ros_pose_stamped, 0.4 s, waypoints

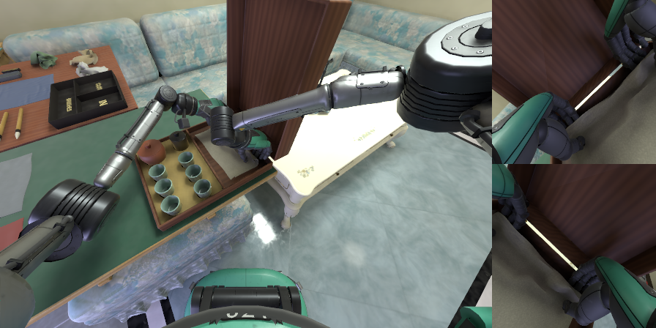R 512 -16 793, 0 1 -100, 69 -73 0, 25, tips 15 25 124, 21 68 126, 4 62 124, -13 68 122, -28 68 110. L 660 81 792, 18 -29 -94, -36 87 -33, 27, tips 15 -26 124, 21 -68 126, 4 -68 126, -13 -65 122, -27 -70 109. Base. Head 0 42. Camera 170 0 1215, 59 0 -81, 0 -100 0
right_pose: {position: {x: 0.5124, y: -0.0160, z: 0.7926}, orientation: {x: -0.929, y: -0.369, z: -0.002, w: 0.003}}
right_gripper: {position: 0.0247}
right_thumb: {thumb_x: 0.0151, thumb_y: 0.0254, thumb_z: 0.1241}
right_index: {index_x: 0.0210, index_y: 0.0677, index_z: 0.1262}
right_middle: {middle_x: 0.0041, middle_y: 0.0624, middle_z: 0.1240}
right_ring: {ring_x: -0.0127, ring_y: 0.0681, ring_z: 0.1218}
right_little: {little_x: -0.0283, little_y: 0.0683, little_z: 0.1096}
left_pose: {position: {x: 0.6603, y: 0.0813, z: 0.7924}, orientation: {x: -0.199, y: 0.965, z: -0.160, w: 0.059}}
left_gripper: {position: 0.0272}
left_thumb: {thumb_x: 0.0147, thumb_y: -0.0257, thumb_z: 0.1244}
left_index: {index_x: 0.0211, index_y: -0.0676, index_z: 0.1259}
left_middle: {middle_x: 0.0037, middle_y: -0.0684, middle_z: 0.1258}
left_ring: {ring_x: -0.0132, ring_y: -0.0654, ring_z: 0.1219}
left_little: {little_x: -0.0266, little_y: -0.0700, little_z: 0.1095}
base: {forward: 0.0000, left: 0.0000, turn_left: 0.000}
head: {pan: -0.001, tilt: 0.734}

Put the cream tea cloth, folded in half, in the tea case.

right_pose: {position: {x: 0.5151, y: -0.0186, z: 0.7941}, orientation: {x: -0.930, y: -0.369, z: -0.002, w: 0.003}}
right_gripper: {position: 0.0302}
right_thumb: {thumb_x: 0.0152, thumb_y: 0.0248, thumb_z: 0.1237}
right_index: {index_x: 0.0210, index_y: 0.0689, index_z: 0.1251}
right_middle: {middle_x: 0.0041, middle_y: 0.0731, middle_z: 0.1257}
right_ring: {ring_x: -0.0125, ring_y: 0.0690, ring_z: 0.1217}
right_little: {little_x: -0.0281, little_y: 0.0701, little_z: 0.1093}
left_pose: {position: {x: 0.6615, y: 0.0792, z: 0.7949}, orientation: {x: -0.199, y: 0.965, z: -0.160, w: 0.059}}
left_gripper: {position: 0.0290}
left_thumb: {thumb_x: 0.0145, thumb_y: -0.0254, thumb_z: 0.1239}
left_index: {index_x: 0.0209, index_y: -0.0686, index_z: 0.1251}
left_middle: {middle_x: 0.0038, middle_y: -0.0688, middle_z: 0.1258}
left_ring: {ring_x: -0.0121, ring_y: -0.0691, ring_z: 0.1219}
left_little: {little_x: -0.0277, little_y: -0.0711, little_z: 0.1097}
base: {forward: 0.0001, left: 0.0000, turn_left: 0.000}
head: {pan: 0.001, tilt: 0.734}
